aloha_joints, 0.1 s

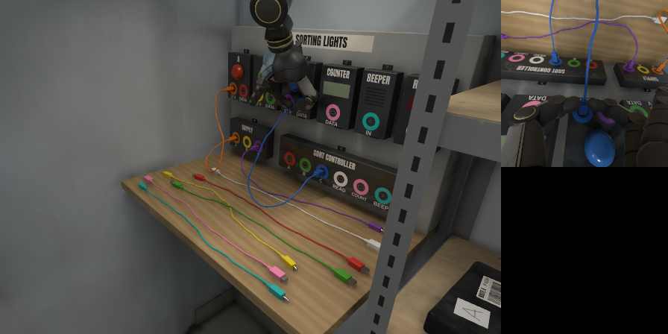R joints -24 50 -29 97 -107 -25 27, 884 71 244, 44 10 -89, -15 99 4, 10, tips 0 -19 158, 30 122 160, 0 14 160, -30 126 156. Torso joints 741. Camera 255 -535 447, 57 71 -40, 79 -62 3
[-0.413, 0.880, -0.503, 1.685, -1.872, -0.429, 0.465, 0.06, 0.000, -0.019, 0.158, 0.030, 0.122, 0.160, 0.000, 0.014, 0.160, -0.030, 0.126, 0.156, 0.741]

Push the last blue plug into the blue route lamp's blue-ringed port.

[-0.414, 0.875, -0.500, 1.694, -1.867, -0.425, 0.458, 0.10, 0.000, -0.022, 0.158, 0.030, 0.123, 0.159, 0.000, 0.017, 0.160, -0.030, 0.126, 0.155, 0.741]
